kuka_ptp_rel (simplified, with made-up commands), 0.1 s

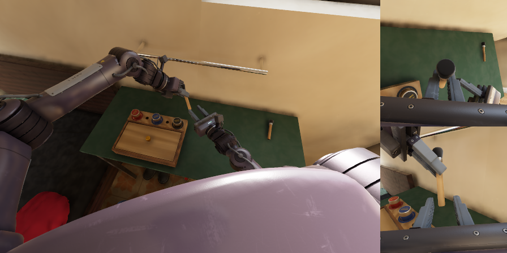R joints -27 21 -14 115 4 0 13, 499 -150 192, 95 29 -9, 29 -96 -1, 34. L joints 78 15 -85 70 -52 11 106, 566 -121 233, 4 -66 -75, -63 -60 50, 13. Torso joints 809. Base. Camera 121 -19 724, 49 -14 -86, -27 -96 0

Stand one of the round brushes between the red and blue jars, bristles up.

R: PTP_REL {A1 -3.08, A2 0.17, A3 2.00, A4 1.78, A5 0.96, A6 -1.72, A7 1.49}
L: PTP_REL {A1 0.30, A2 1.35, A3 0.37, A4 1.72, A5 -0.15, A6 -0.96, A7 0.35}
L: GRIP(0.0)
